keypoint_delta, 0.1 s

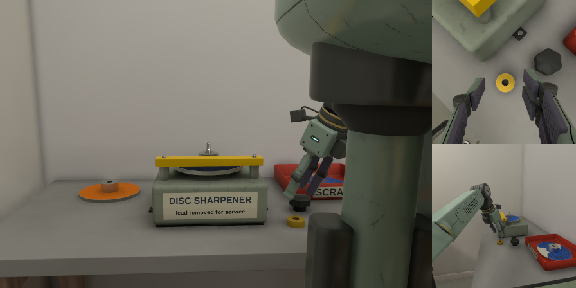R 170 221 740, -31 91 29, 68 0 73, 55. Camera 304, 0 18 98, 100 0 0

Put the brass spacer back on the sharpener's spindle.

R498524499501500508508500501
